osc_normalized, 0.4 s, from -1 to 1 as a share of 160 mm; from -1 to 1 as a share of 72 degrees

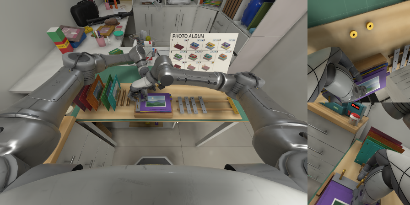R 462 85 77, -17 10 -98, 2 100 9, 11, tips 16 31 122, 18 70 124, 7 47 79, -11 44 71. L 550 -2 92, -92 -39 0, -2 4 100, 4, tips 16 -36 134, 17 -66 135, 7 -47 80, -11 -43 71. Base. Head 0 55. Camera 129 0 540, 57 0 -82, 0 -100 0

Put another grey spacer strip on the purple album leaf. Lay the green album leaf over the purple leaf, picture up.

[-0.003, -0.058, 0.290, 0.000, 0.000, 0.000, 0.78, 0.000, 0.000, 0.000, 0.000, 0.000, 0.000, 0.000, 0.000, 0.000, 0.000, 0.000, 0.000, 0.011, 0.004, 0.028, 0.013, -0.013, 0.014, 0.92, 0.000, 0.000, 0.000, 0.000, 0.000, 0.000, 0.000, 0.000, 0.000, 0.000, 0.000, 0.000, 0.000, 0.000, 0.000, 0.000, 0.000]
